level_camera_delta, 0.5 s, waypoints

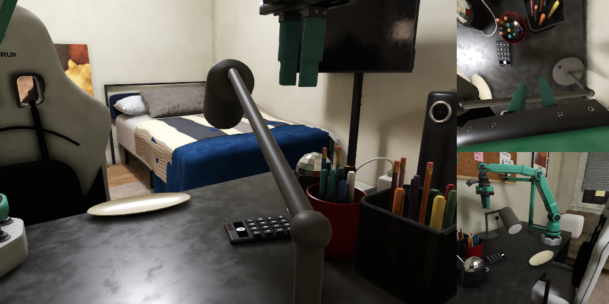R 83 8 386, -3 100 0, 46 2 -89, 27. Camera 300, 0 25 97, 100 2 0

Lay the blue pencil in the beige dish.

R575581607500505496494
